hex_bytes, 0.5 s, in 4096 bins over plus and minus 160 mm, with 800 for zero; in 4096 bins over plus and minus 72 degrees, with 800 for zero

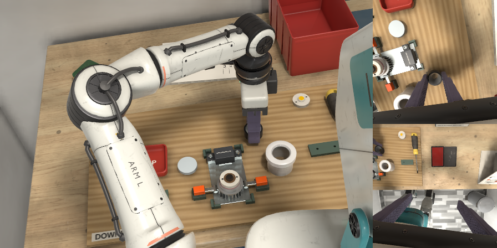R 368 608 493, 0 100 0, 100 0 -6, 128. L 53 835 666, 0 100 0, 2 0 100, 38. Camera 871, -8 77 64, 99 11 0

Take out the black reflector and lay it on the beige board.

8008008008008008000008028028538008008008B6
